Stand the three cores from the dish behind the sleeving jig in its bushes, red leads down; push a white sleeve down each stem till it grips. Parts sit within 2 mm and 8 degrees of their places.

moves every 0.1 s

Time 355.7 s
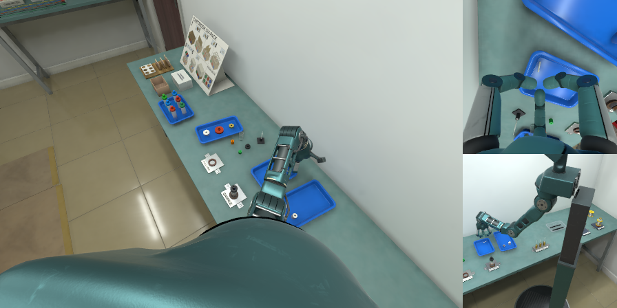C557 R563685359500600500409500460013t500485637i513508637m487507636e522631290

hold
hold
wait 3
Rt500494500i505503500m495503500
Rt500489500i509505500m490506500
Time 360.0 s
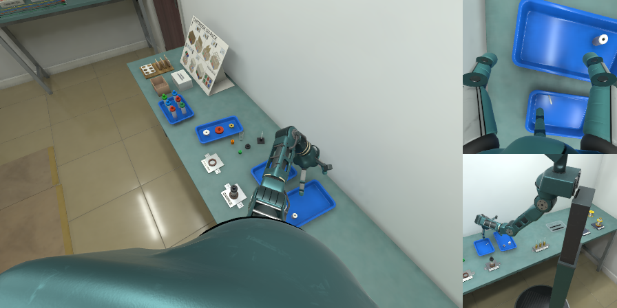C557 R575686344520595475403516483148t500416652i573542653m427542653e522629294

R492501509505500504500
R486502515509501507500
R481503518511501509500
R479503520512501509500
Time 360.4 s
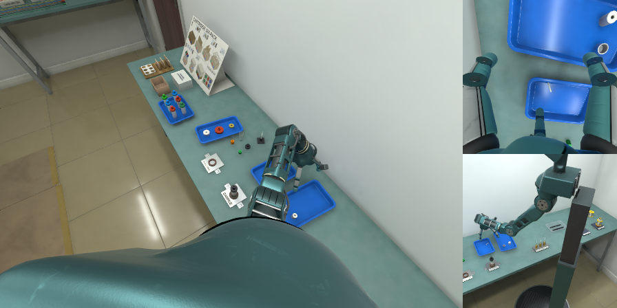C557 R569686350511598486402509485148t500416652i573542653m427542653e522629294

R480503520511501509500
R485502515509501507500
R490501510506501504500
R495501505503500502500
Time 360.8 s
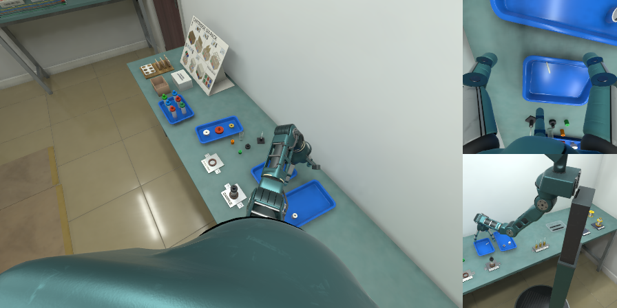C557 R562688357501600499401501487148t500416652i573542653m427542653e521630293

hold
hold
hold
hold
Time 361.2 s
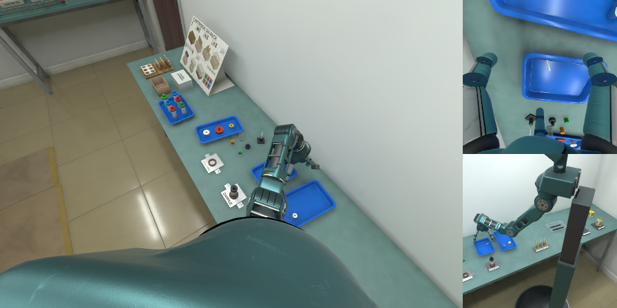C557 R562688358500600500401500487148t500416652i573542653m427542653e521630293

hold
hold
hold
hold
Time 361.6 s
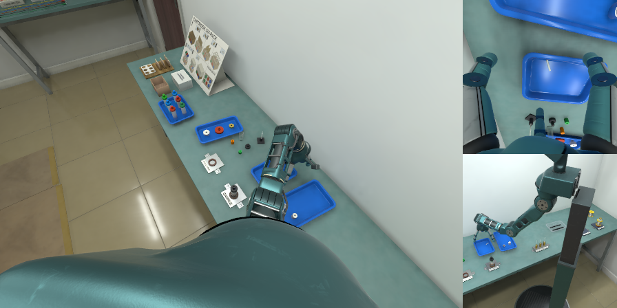C557 R562688358500600500401500487148t500416652i573542653m427542653e521630293

hold
hold
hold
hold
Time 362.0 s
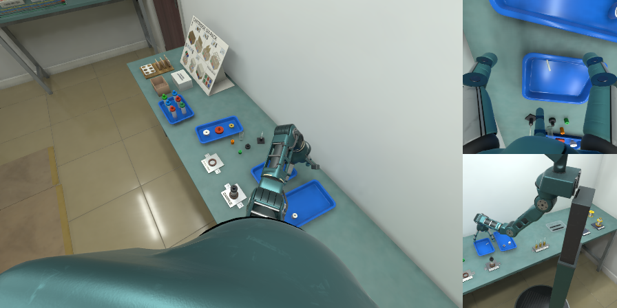C557 R562688358500600500401500487148t500416652i573542653m427542653e521630293

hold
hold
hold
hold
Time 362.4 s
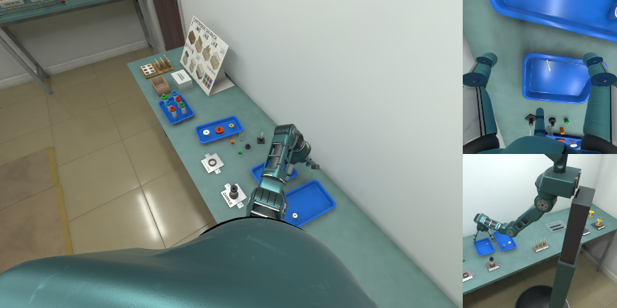C557 R562688358500600500401500487148t500416652i573542653m427542653e521630293

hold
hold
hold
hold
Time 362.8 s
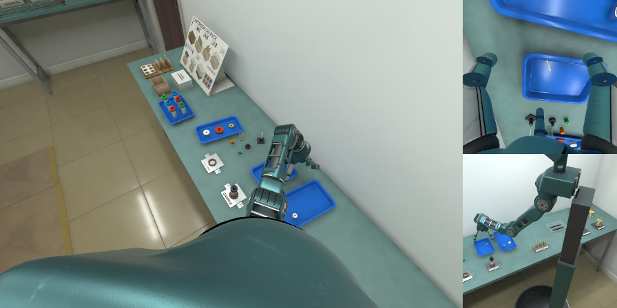C557 R562688358500600500401500487148t500416652i573542653m427542653e521630293

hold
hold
R502499492497500498500
R504498483494500495500
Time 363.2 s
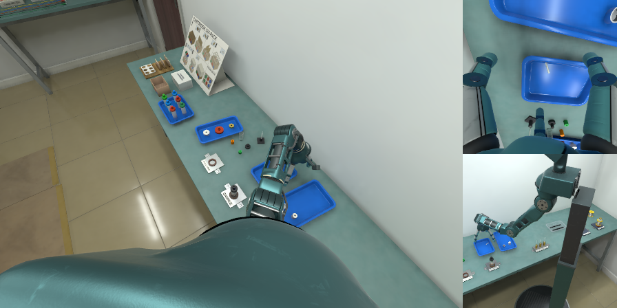C557 R562687356501600498401501487148t500416652i573542653m427542653e521630293

R506498473490499492500
R507498466487499490500
R508498465486499490500
R508501469488499491500
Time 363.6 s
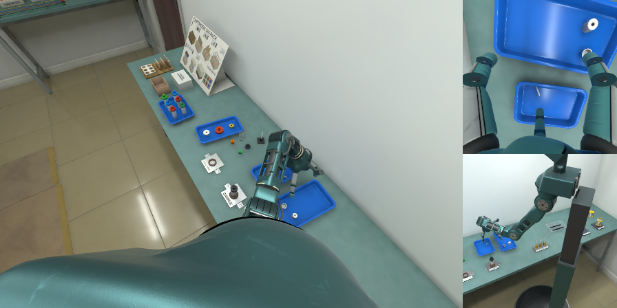C556 R566686341516597480402513484148t500416652i573542653m427542653e518634288

R505509480492499494500
R502516492
R500515499
R500510501
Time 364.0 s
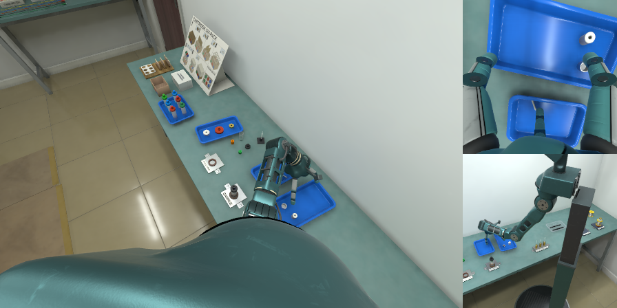C557 R567692337520595475403516482148t500416652i573542653m427542653e517636286

R502505503
R503502505
R504500506
R505499507
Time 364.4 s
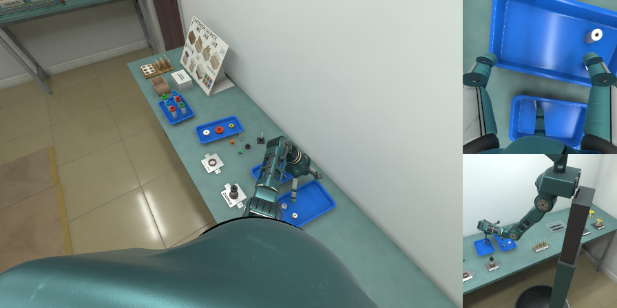C556 R568693339520595475403516482148t500416652i573542653m427542653e518634288

R505500507
R505500506
R506499505
R506500504
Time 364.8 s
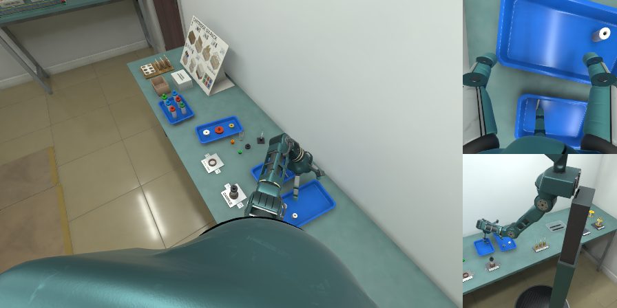C557 R571693342520595475403516483148t500416652i573542653m427542653e520632291

R505499503
R504497502
R502492501
R501488500
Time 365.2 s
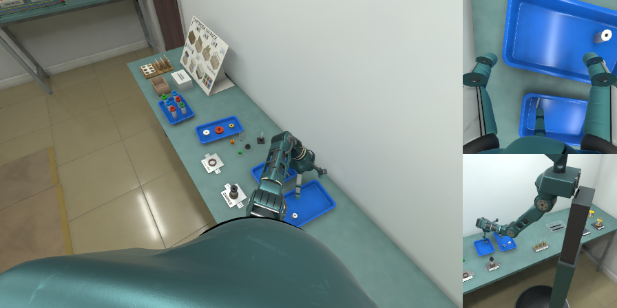C557 R572690343520595475403516483148t500416652i573542653m427542653e521631292

R500486500
R500486500
R500491500
hold
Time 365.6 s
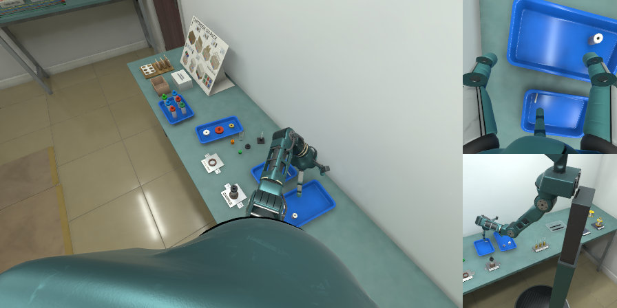C556 R572686343520595475403516483148t500416652i573542653m427542653e521631292

hold
hold
R497500503502500502500
R493501508505500504500
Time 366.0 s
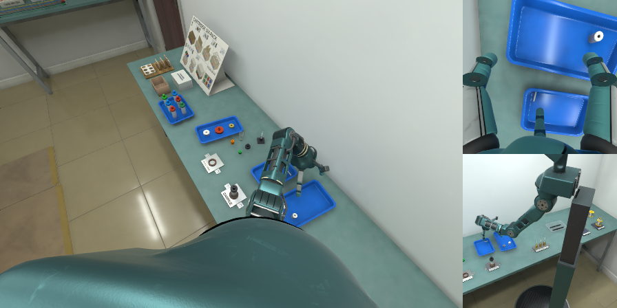C557 R571686344518596477403514483148t500416652i573542653m427542653e521631292

R490502513509501507500
R487502517511501509500
R486503519512501509500
R486503518511501508500
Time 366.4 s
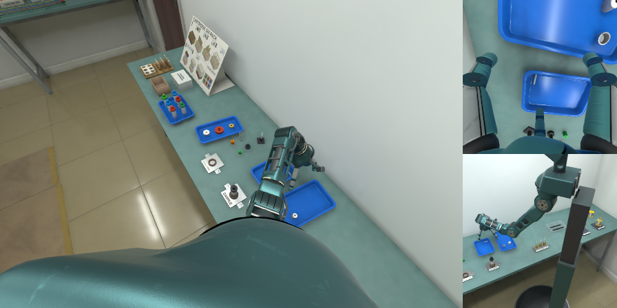C557 R565687351506600493401505486148t500416652i573542653m427542653e521631291

R489502514509501507500
R493501509506501505500
R497500504
hold
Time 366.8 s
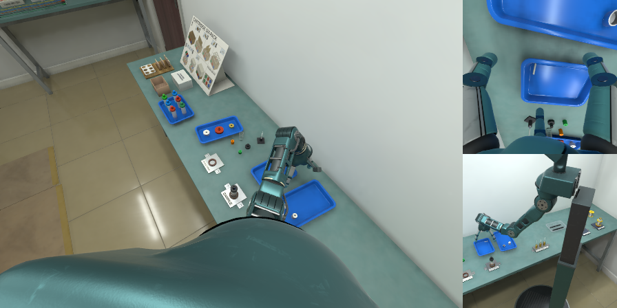C557 R563688355500600500401500487148t500416652i573542653m427542653e521631291

R500500501
hold
R500500500
hold
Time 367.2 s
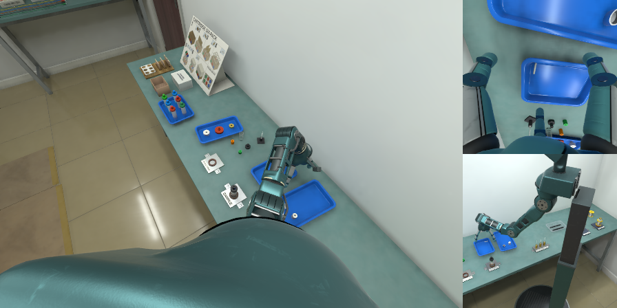C557 R563688355500600500401500487148t500416652i573542653m427542653e521631291

hold
hold
hold
hold
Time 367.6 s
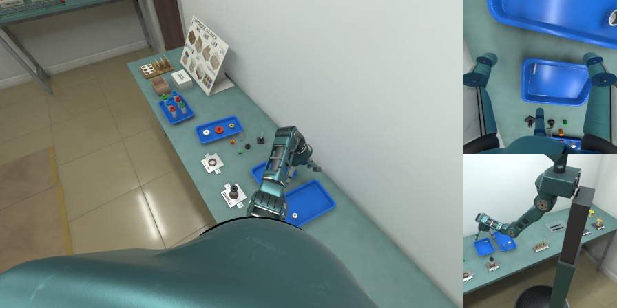C557 R563688355500600500401500487148t500416652i573542653m427542653e521631291

hold
hold
hold
hold
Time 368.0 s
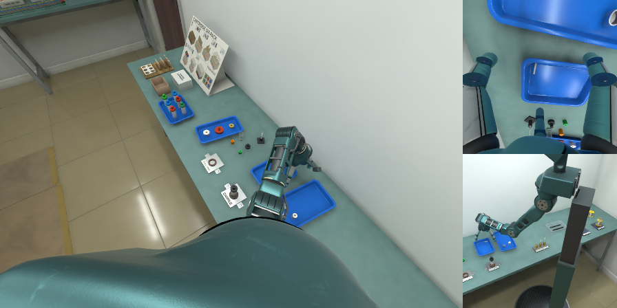C557 R563688355500600500401500487148t500416652i573542653m427542653e521631291

hold
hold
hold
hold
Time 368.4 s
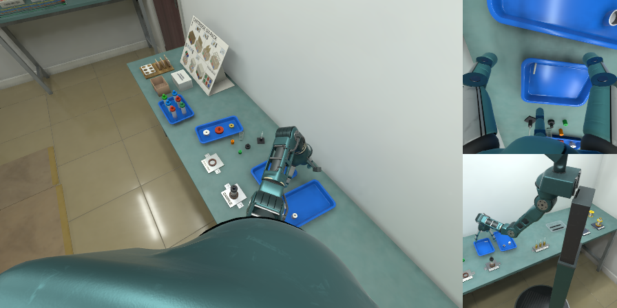C557 R563688355500600500401500487148t500416652i573542653m427542653e521631291

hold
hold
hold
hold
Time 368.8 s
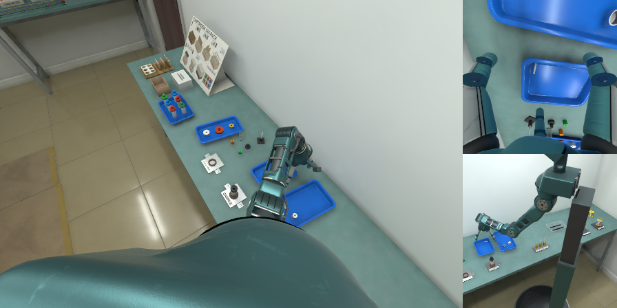C557 R563688355500600500401500487148t500416652i573542653m427542653e521631291

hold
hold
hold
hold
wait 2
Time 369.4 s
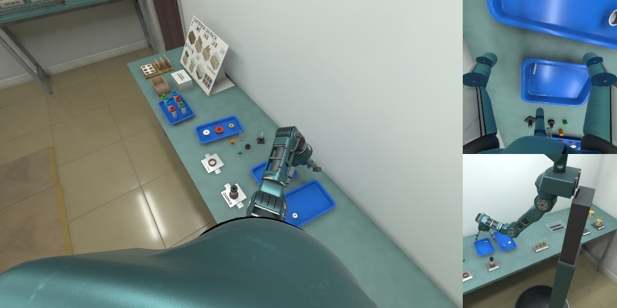C557 R563688355500600500401500487148t500416652i573542653m427542653e521631291

R496499500500501503500
R491498501500503506500
R486497501499504510500
R482498501499505513500
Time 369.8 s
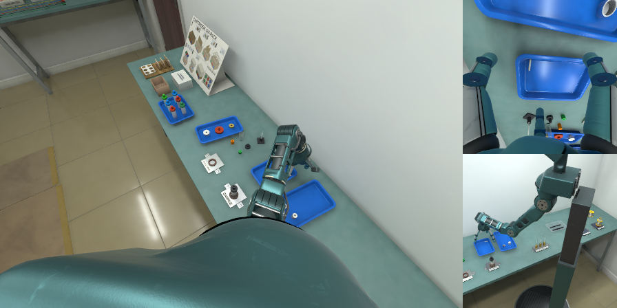C556 R560687355494600500401494490148t500416652i573542653m427542653e522630293

R481497502499507515500
R480497502499507515500
R483502502499505512500
R488507501500504509500
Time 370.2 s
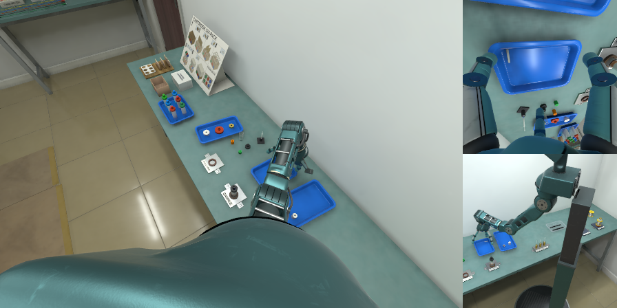C557 R550687356471596500404471500148t500416652i573542653m427542653e524628295

R494511500
R498513500
R500511500
R500508500500500500500
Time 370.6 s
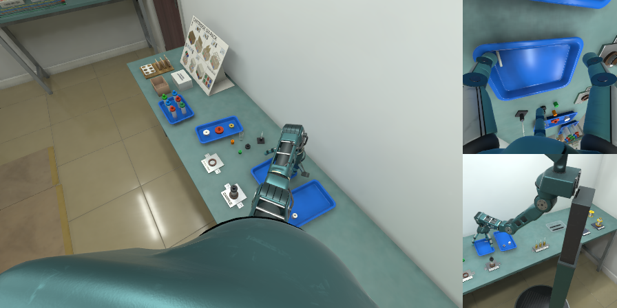C557 R548691356467595500405467502148t500416652i573542653m427542653e525627295

R498504499
R495501498
R494500497
R495500497
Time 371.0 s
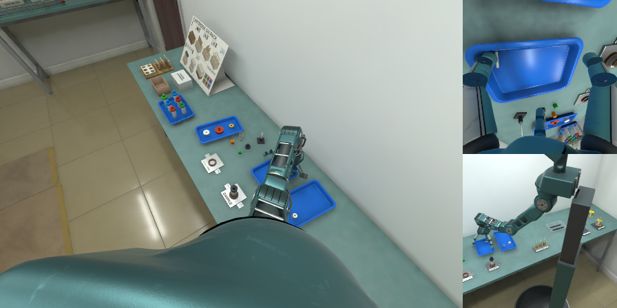C557 R547692355467595500405467502148t500416652i573542653m427542653e524628294

R495500497
R494500498
R494500498
R494500498
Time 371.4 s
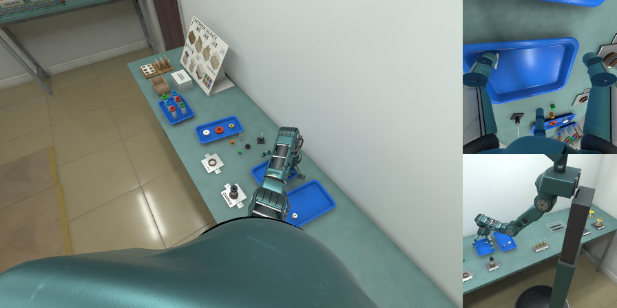C557 R544692354468595500405468502148t500416652i573542653m427542653e522630293

R494500498
R495500498
R497500499
hold
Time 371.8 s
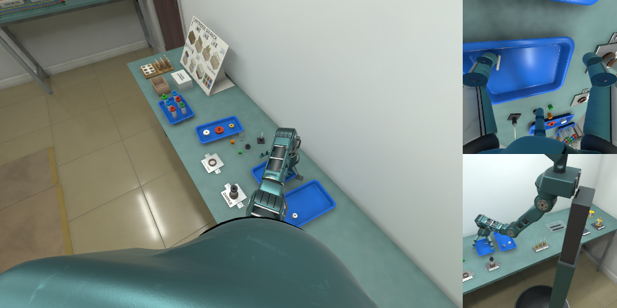C556 R542692354468595500405468502148t500416652i573542653m427542653e521631292

hold
hold
hold
hold
